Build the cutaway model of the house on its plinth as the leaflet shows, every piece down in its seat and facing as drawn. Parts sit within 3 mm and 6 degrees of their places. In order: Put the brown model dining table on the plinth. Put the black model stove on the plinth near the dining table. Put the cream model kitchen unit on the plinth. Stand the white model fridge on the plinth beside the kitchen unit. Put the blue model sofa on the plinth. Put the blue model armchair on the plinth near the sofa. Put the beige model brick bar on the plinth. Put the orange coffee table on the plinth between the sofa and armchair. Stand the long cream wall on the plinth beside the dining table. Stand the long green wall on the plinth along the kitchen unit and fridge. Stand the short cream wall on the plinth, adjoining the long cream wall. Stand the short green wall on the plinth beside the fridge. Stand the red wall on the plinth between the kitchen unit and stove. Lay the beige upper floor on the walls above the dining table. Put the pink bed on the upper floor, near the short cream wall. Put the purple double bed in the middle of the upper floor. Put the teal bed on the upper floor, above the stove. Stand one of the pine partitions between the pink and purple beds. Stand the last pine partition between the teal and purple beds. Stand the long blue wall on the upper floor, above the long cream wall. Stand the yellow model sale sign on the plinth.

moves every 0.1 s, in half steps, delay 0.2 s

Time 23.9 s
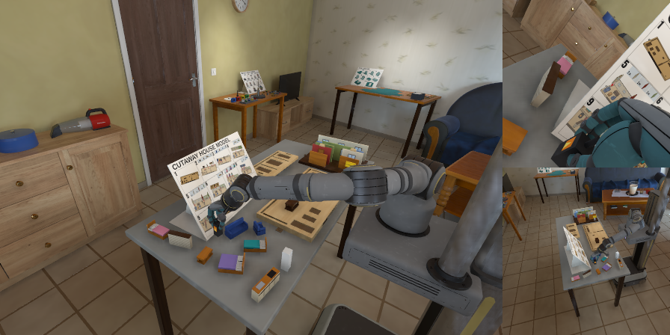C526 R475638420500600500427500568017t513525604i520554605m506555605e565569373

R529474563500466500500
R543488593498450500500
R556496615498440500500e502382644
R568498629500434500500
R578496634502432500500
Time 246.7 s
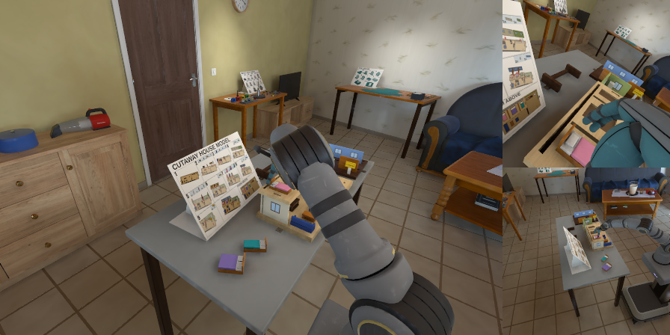C526 R522609452473595516551500586072t513497604i520582606m505581605e521540346

R397522360491466479500
R408544351491468479500
R421574345493470479500
R433598345493472479500
R450616357495476481500
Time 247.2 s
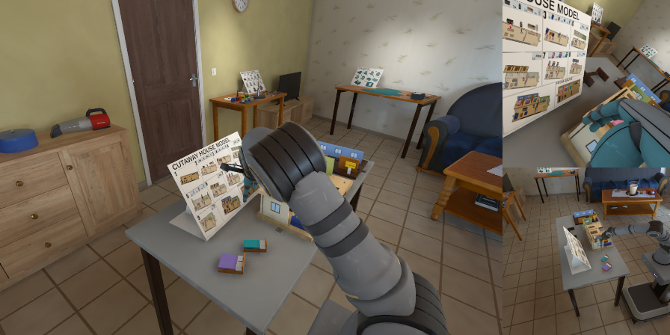C526 R501611430485599506532499595072t513497604i520582606m505581605e512534328

R463624379496480485500
R476618412497484490500
R486604443497490492500
R494576471499494496500
R498552488
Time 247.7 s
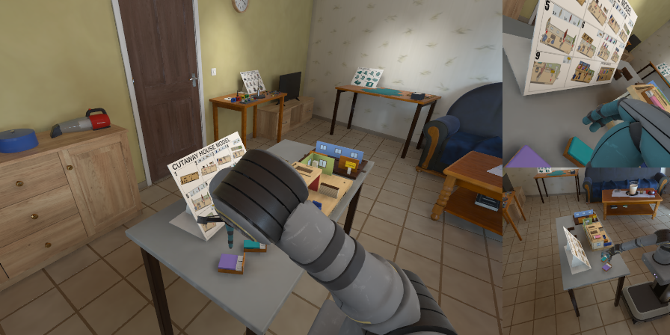C526 R489634400498600501514499599072t513497604i520582606m505581605e502538313

R501528496
hold
hold
hold
hold
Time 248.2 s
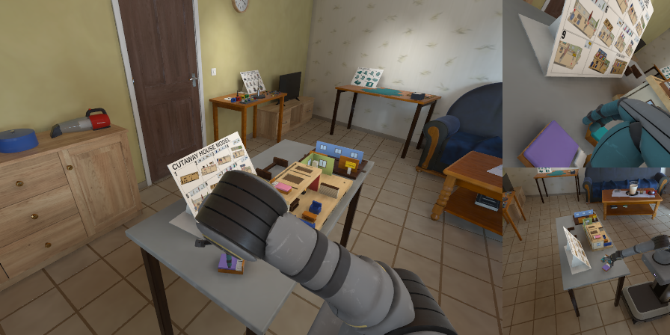C526 R488645396500600500511500599072t513497604i520582606m505581605e498544313

R500508502
R500518502t500503500i500499500m500497500
R500538502t500503501i500501500m500499500
R500550502t500510501i500497500m500495500
R500550502t500501500m500499500
R500540502t500506500i500498500m500497500
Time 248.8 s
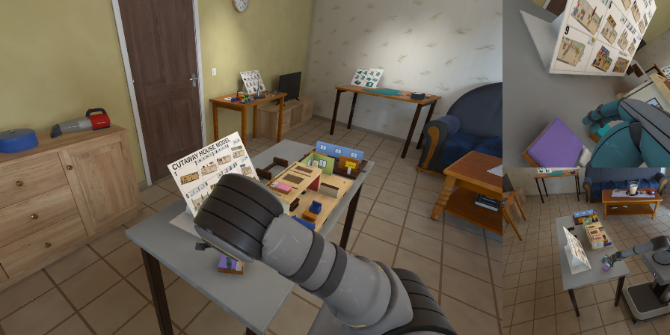C526 R488648396500600500511500599069t513499605i520582606m505580605e497545314

R500524500t500497499m500501500
Ri500500499
hold
Rt500503500i500499500m500497500
Rt500506500i500494500m500491500
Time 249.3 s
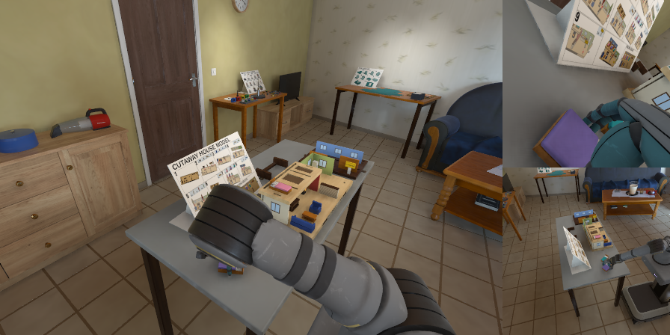C526 R488655396500600500511500599065t513501604i520579605m505578605e494550316

Rm500490500
Rt500505500i500495500m500495500
Rt500501500i500495500m500501500
Rt500503500i500498500m500498500
Rt500511500i500495500m500494499
Rt501519498i499492500m500489498
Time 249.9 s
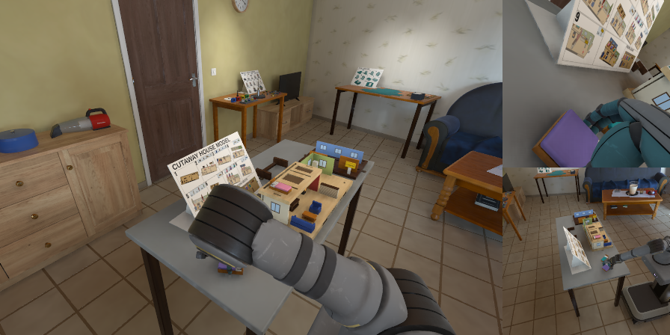C526 R488655396500600500511500599054t513505604i520572605m505572605e494550316

Rt501522498i499490500m500489498
R502492502t501522497i499489499m500488498
R502480502
R500462502
R500448500t501522497
R500448500
R502458500
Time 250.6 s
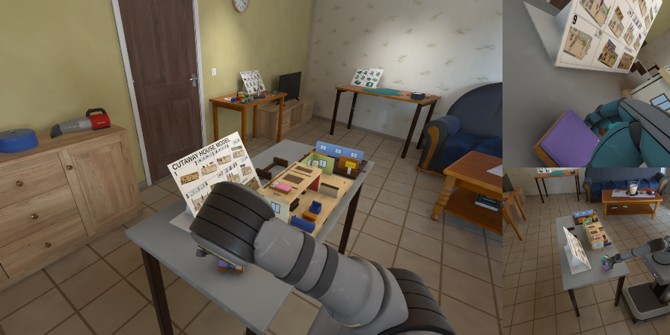C526 R488652396500600500511500599050t513507605i520570605m505570605e495549316

hold
R500488500
R500496500
hold
hold
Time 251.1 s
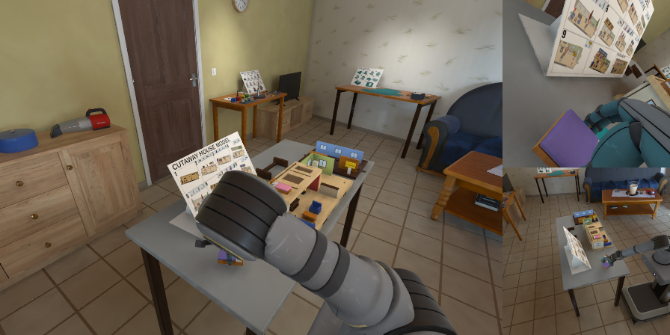C526 R488645396500600500511500599050t513507605i520570605m505570605e498544314

R500490502
R500476500
R500450500
R502426500
R502400500
R500380502
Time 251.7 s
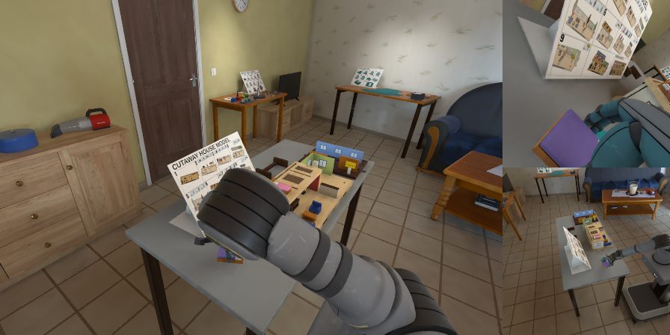C526 R488642396500600500511500599050t513507605i520570605m505570605e499542312

R500368502
R500366502e552452461
R502376500e547460466
R502394500e540468473
R502420500e529478482
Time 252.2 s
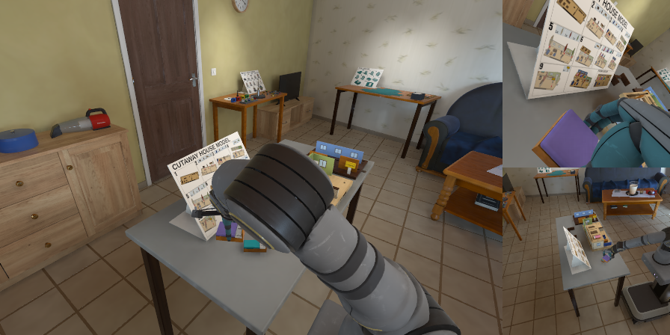C526 R488619396500600500511500599050t513507605i520570605m505570605e508531305

R500446502
R500470502
hold
hold
hold
